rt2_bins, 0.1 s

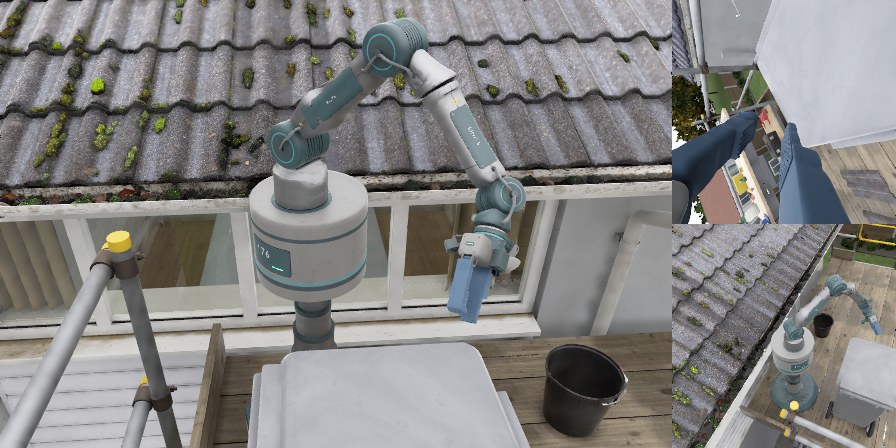R 205 621 1100, 73 20 -66, -69 26 -68, 34. Camera 942 934 1775, -64 -56 -52, -66 75 -1

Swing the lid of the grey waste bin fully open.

0 116 135 116 124 126 133 160
